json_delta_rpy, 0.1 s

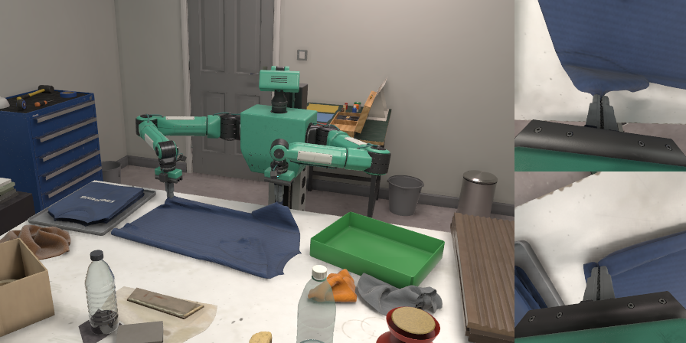R 524 -320 855, -5 0 -100, 6 100 0, 2. L 488 166 914, -7 0 -100, -6 -100 1, 3. Base. Camera 2149 744 1687, -87 -35 -35, -38 92 2

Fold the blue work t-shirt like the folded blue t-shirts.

{"right": {"position": {"x": 4.4, "y": 0.2, "z": 4.3}, "rotation": {"roll": 0.2, "pitch": 1.5, "yaw": 0.1}, "grip": 0.01}, "left": {"position": {"x": 9.8, "y": -1.1, "z": 8.9}, "rotation": {"roll": -0.1, "pitch": 1.6, "yaw": 0.3}, "grip": 0.00}}
